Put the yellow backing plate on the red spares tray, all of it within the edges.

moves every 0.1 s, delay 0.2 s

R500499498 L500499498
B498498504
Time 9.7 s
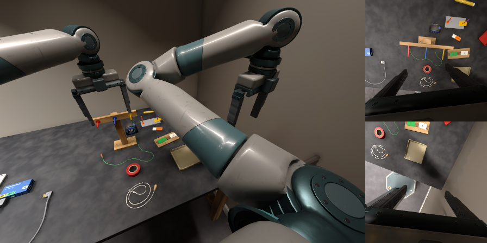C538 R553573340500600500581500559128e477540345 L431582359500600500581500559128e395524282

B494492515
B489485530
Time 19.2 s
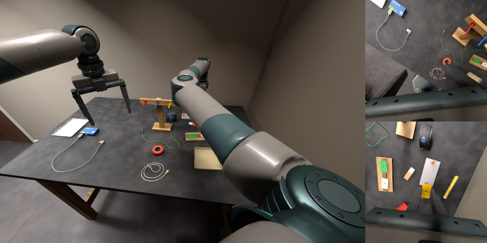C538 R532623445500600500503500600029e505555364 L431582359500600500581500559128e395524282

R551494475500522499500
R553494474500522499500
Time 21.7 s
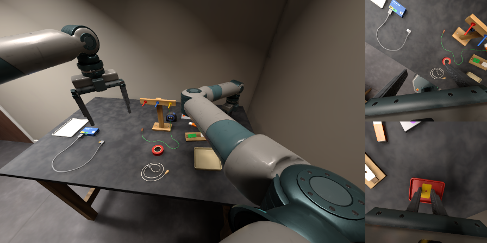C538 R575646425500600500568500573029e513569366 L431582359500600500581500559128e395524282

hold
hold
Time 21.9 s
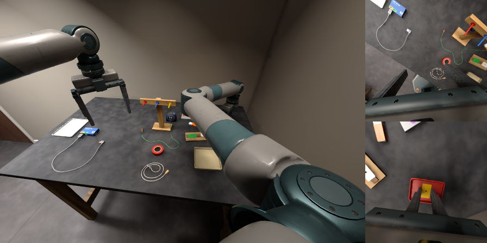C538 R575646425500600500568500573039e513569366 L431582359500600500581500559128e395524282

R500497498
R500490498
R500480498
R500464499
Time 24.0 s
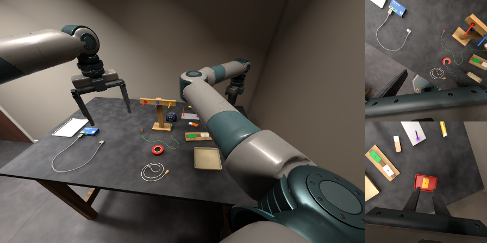C538 R575619425500600500568500573039e512552367 L431582359500600500581500559128e395524282

done
